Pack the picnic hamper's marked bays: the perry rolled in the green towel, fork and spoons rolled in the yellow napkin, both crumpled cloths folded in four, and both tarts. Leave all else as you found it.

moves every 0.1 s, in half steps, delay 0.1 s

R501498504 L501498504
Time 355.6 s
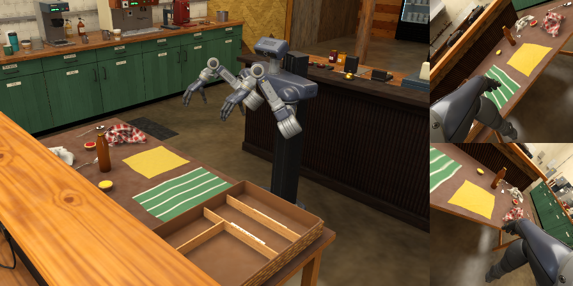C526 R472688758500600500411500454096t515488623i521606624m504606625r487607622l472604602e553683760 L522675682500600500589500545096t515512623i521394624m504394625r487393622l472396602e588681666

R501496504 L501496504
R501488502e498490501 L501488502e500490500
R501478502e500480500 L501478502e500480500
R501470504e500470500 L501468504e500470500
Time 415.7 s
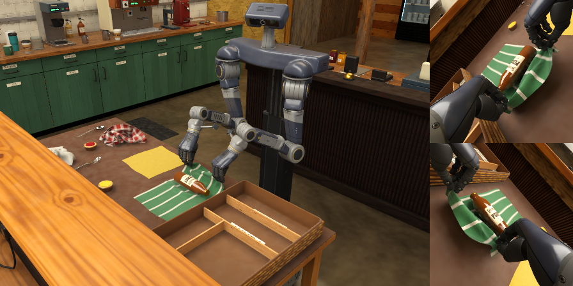C526 R473721647500600500459500409000t515547621i521556626m504556625r488550622l473551609e529706721 L507720613500600500590500543000t515459623i522448626m504450625r487453621l473451609e591708654

Lt506463478
Lt506463478i496526487
Lt506462478
hold
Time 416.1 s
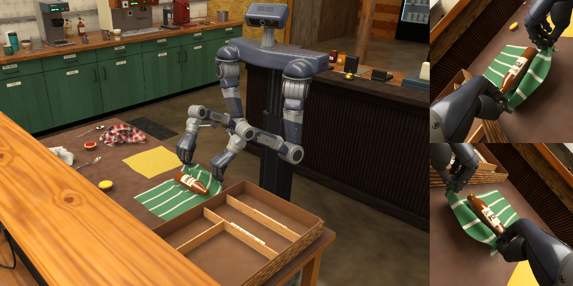C526 R472720646500600500459500409000t515547621i521556626m504556625r488550622l473551609e530705717 L507719612500600500590500543000t515458623i522448626m502453624r487453621l473451609e590708651

Li496527486m503511494
R501498502
hold
Lt506463477
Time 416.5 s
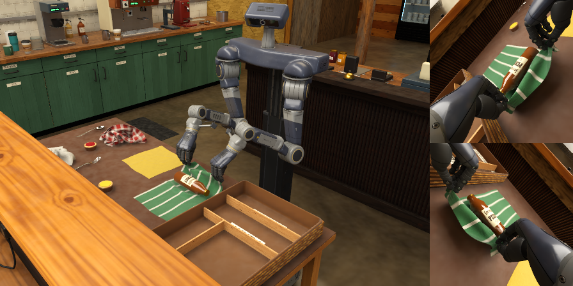C526 R471719646500600500459500409000t515547621i521556626m504556625r488550622l473551609e530705717 L506719612500600500590500543000t516458623i522447626m504452625r487453621l473451609e590708651

hold
R496498495 L496496495
R485494484 L485492484
R477490478 L476490476e487490452
R473488475 L475490472
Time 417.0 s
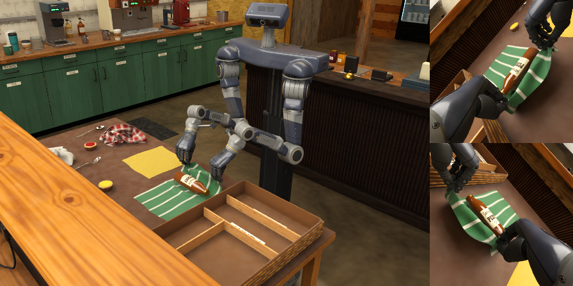C526 R470719645500600500459500409000t515547621i521556626m504556625r488550622l473551609e530704713 L505718610500600500590500543000t516458623i522447626m504452625r487453621l473451609e589707648

R473488475 L475490474
R474488477 L476488476
R475490478 L477490478
R477498480 L477498478
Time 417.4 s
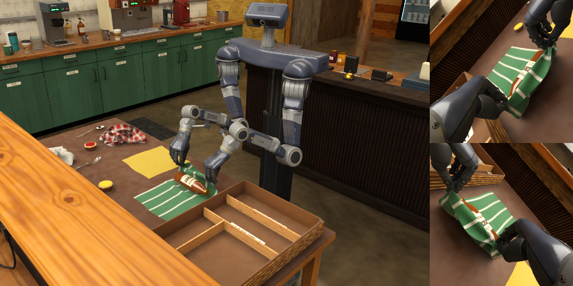C526 R463716638500600500459500409000t515547621i521556626m504556625r488550622l473551609e528699700 L498716603500600500590500543000t516458623i522447626m504452625r487453621l473451609e584704636

R477504480 L477502478
R477504478 L477504480
R477504478e491482469 L479504479
R477504480 L478504477
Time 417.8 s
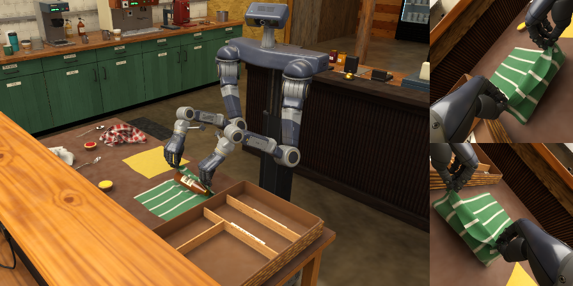C526 R458717633500600500459500409000t515547621i521556626m504556625r488550622l473551609e526696696 L494717599500600500590500543000t516458623i522447626m504452625r487453621l473451609e582702632

R482504482 L482504481
R485504486 L485504486
R488506489 L488506489
R489506491 L489506491
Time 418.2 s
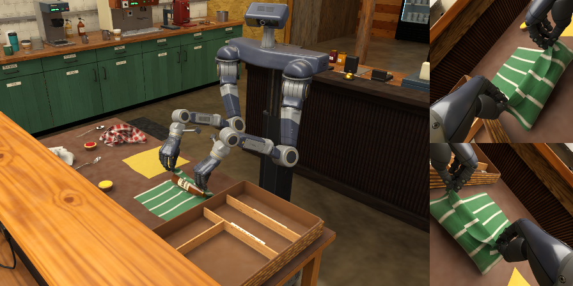C526 R454718629500600500459500409000t515547621i521556626m504556625r488550622l473551609e524693691 L489718594500600500590500543000t516458623i522447626m504452625r487453621l473451609e579700628

R489506491 L489506491
R489506491 L489506491
R489506491 L489506491
R488504489 L488506489
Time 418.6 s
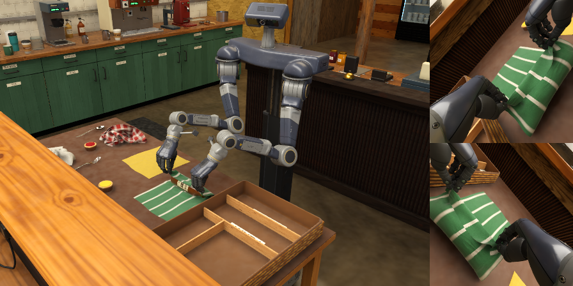C526 R451720626500600500459500409000t515547621i521556626m504556625r488550622l473551609e522692689 L487720591500600500590500543000t516458623i522447626m504452625r487453621l473451609e577699627

R491504492 L491504492
R498502499
hold
hold
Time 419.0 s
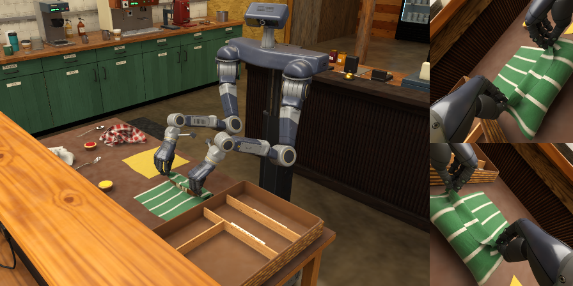C526 R449721624500600500459500409000t515547621i521556626m504556625r488550622l473551609e520691688 L485721589500600500590500543000t516458623i522447626m504452625r487453621l473451609e576698626

hold
L501498502
hold
hold
